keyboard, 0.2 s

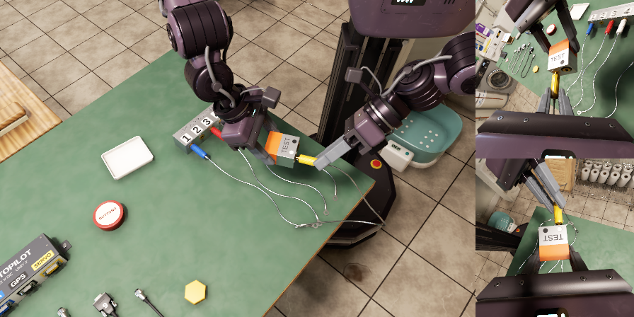R 43 579 411, 52 85 -8, -31 10 -95, 50. L 135 572 371, -71 66 -26, 26 59 77, 14. Camera 757, -4 83 55, 100 4 0

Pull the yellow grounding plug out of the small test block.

R> a1 f1 s1 k6 j2 x10 L> d1 f1 s1 i6 l2 x14
